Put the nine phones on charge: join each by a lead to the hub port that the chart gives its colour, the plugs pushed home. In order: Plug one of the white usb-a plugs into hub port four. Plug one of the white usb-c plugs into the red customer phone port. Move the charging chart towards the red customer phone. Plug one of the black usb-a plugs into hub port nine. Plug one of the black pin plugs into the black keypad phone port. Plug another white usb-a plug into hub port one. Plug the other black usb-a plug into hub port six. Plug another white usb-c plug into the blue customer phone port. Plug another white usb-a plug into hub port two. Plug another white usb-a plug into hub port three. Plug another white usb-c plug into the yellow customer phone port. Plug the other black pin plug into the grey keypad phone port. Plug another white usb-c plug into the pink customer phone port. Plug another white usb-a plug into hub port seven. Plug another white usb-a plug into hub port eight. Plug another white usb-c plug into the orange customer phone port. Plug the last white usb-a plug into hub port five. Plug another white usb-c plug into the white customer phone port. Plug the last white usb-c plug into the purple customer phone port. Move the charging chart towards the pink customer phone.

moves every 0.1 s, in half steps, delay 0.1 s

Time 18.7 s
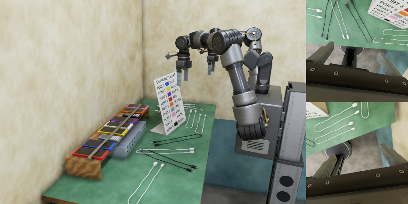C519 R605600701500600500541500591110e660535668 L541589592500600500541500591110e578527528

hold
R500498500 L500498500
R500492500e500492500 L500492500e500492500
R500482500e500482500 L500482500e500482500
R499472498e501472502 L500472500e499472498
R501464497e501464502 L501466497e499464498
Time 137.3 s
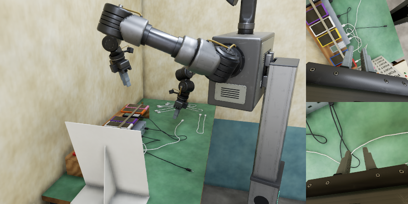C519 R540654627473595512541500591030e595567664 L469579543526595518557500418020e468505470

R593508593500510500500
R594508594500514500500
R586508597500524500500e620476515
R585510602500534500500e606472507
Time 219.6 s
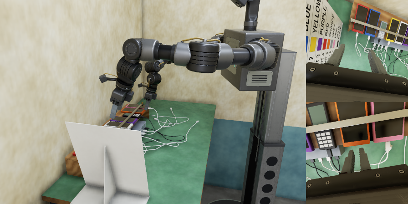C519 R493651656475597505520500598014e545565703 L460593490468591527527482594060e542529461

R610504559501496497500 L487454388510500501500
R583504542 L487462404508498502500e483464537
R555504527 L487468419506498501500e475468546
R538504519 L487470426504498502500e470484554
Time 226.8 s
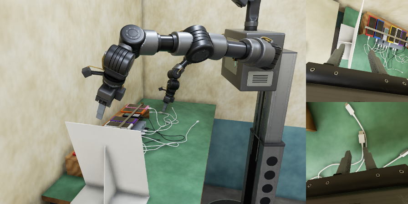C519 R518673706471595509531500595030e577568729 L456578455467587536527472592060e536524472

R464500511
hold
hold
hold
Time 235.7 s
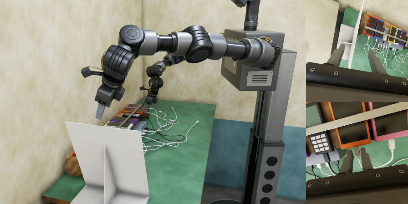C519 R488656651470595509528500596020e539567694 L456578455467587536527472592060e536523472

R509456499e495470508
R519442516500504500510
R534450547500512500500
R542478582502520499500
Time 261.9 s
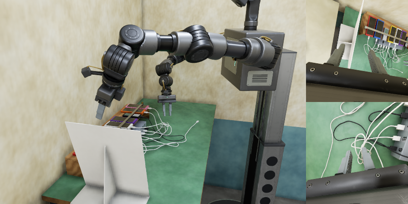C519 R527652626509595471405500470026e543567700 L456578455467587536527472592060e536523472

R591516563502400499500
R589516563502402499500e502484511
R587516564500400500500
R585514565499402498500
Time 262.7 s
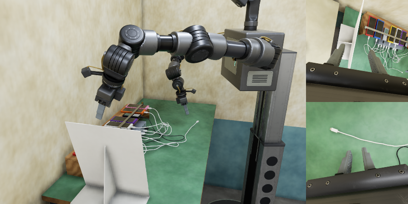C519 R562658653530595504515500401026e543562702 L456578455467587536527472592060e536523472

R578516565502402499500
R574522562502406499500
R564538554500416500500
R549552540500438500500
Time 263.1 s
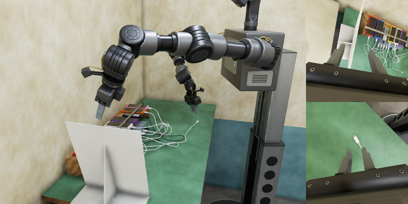C519 R577663666521595522572500431026e544569700 L456578455467587536527472592060e536523472

R525560522500468500500
R507550507500490500500
R500528500
hold
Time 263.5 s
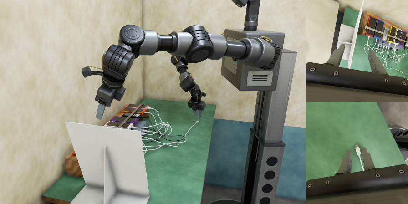C519 R580673669518595525582500443026e548577700 L456578455467587536527472592060e536523472

hold
hold
hold
hold
hold
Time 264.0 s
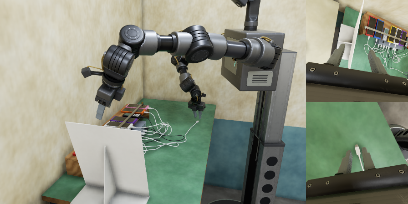C519 R580673668518595525582500442026e548577700 L456578455467587536527472592060e536523472

R502500499
hold
hold
hold
R499514498500494500500
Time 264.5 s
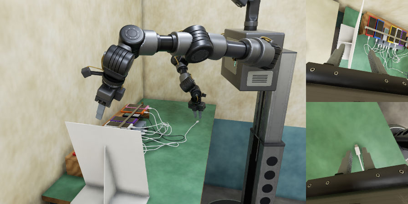C519 R580673668518595525582500442026e548577700 L456578455467587536527472592060e536523472

R498530497500492500500
R499538498500494500500
R500532500e504516491
R502520499
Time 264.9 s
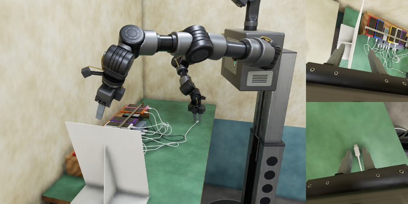C519 R580680668517595526584500445026e549581698 L456578455467587536527472592060e536523472

hold
hold
R498498501500500500474
hold
R500500500
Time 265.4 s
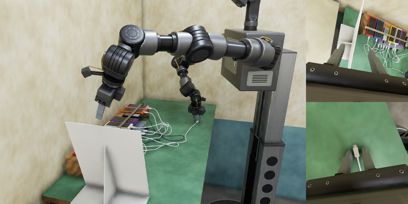C519 R580680668517595526584500446020e548582698 L456578455467587536527472592060e536523472

hold
R500496500
R500470500
R500440500
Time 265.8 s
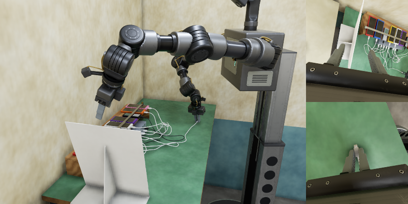C519 R580680668517595526584500446011e548580698 L456578455467587536527472592060e536524472

R502428499
R500434500e473454491
R501460502e477466486
R500484500e486484490
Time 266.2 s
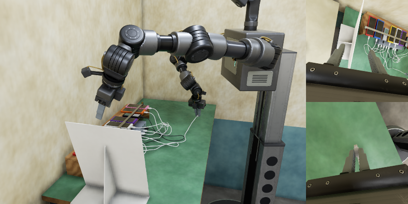C519 R580666668516595525584500446011e543572697 L456578455467587536527472592060e536523472

R501498502502500499500e497500495
hold
hold
R493494481500522500500
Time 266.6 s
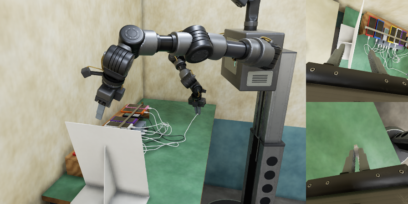C519 R580665668517595526584500446011e543572697 L456578455467587536527472592060e536523472

R482488459500548500500
R468482442500574500500
R461480430500590500500
R459478422498596501500
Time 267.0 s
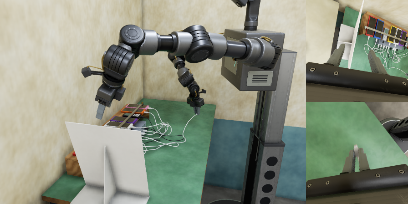C519 R575663659525595519558501418011e541568697 L456578455467587536527472592060e536523472

R459476422498598501500e498476508
R457476423498598501500
R454478423500600500500
R454478423500598500500
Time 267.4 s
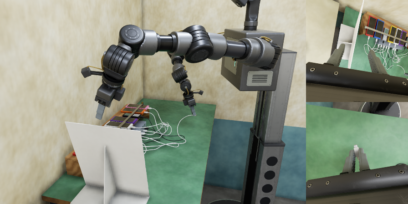C519 R567658643531595498491500400011e541564698 L456578455467587536527472592060e536523472

R451478422500598500500
R451476422498598501500
R451476425498600501500e497504492
R452478426500598500500e489504483
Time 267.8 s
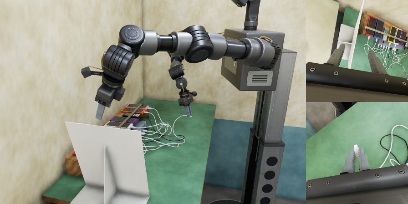C519 R557653627522595478429500430011e541565698 L456578455467587536527472592060e536523472

R447478427500598500500e482504471
R442480433500598500500e479506463
R432480441498600501500e477500455
R424484453498598501500
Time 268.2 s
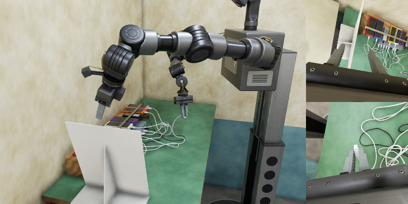C519 R546649612503595470400501492011e537566691 L456578455467587536527472592060e536523472

R411488463501600502500
R399494478500600500500
R389498492501598502500
R379500502501598502500
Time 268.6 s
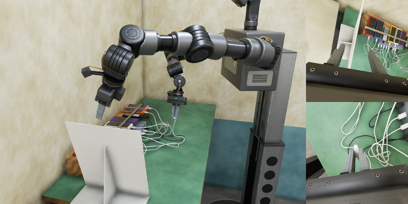C519 R527647605482595475419500559011e532565681 L456578455467587536527472592060e536523472

R372502509499598503500e477488444
R367504514499600503500
R369504516501598502500
R376508516501594502500
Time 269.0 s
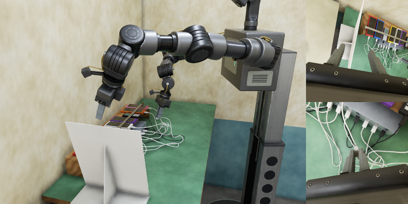C519 R500648607470595492476500597011e528564668 L456578455467587536527472592060e536523472

R391516514501584502500
R427534512501558502500
R465546508501526502500
R490536506
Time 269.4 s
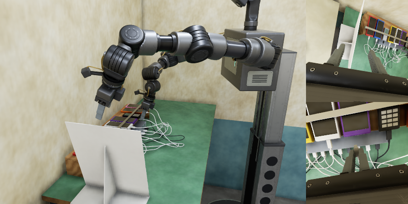C519 R481653609470595509526499597011e527567654 L456579455467587536527472592060e536523472

hold
R501500502498500501500
hold
hold
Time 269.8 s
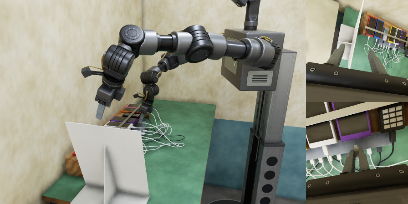C519 R480656609469595508527500596011e527569654 L456578455467587536527472592060e536523472

R494500506500502500500
R491500513500504500500e497492499
R490500514500504500500
R489500509
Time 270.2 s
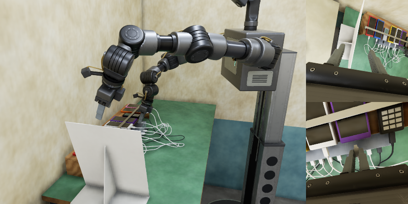C519 R479656611469595509529500596011e527567654 L456578455467587536527472592060e536523472

R489500505
R488500503
R486500504
R484500505
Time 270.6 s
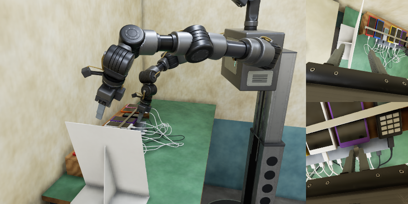C519 R477656612470595509529500596011e527567654 L456578455467587536527472592060e536523472

R481500507
R479500508
R481500507
hold
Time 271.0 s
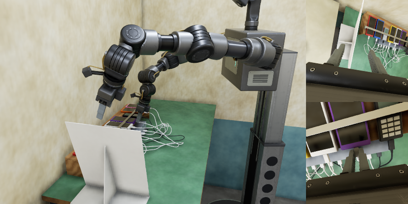C519 R476656612471595509529500596011e527567653 L457578455466587536527472592060e536523472

R495502503
R501502502
R503500501
R503500501
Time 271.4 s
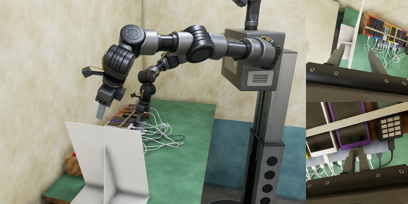C519 R476656612470595509529500596011e527567654 L456578455467587536527472592060e536523472

hold
R503500501
hold
R503500501500500500514
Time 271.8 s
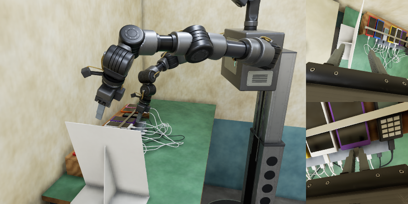C519 R476656612469595509529500596011e527567654 L456578455467587536527472592060e536523472

R503500501500500500509
hold
hold
hold
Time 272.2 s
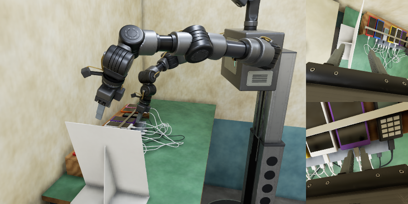C519 R476656612469595509529500596020e527568654 L456578455467587536527472592060e536523472

hold
R502484499
R508456497
R515432512500498500500
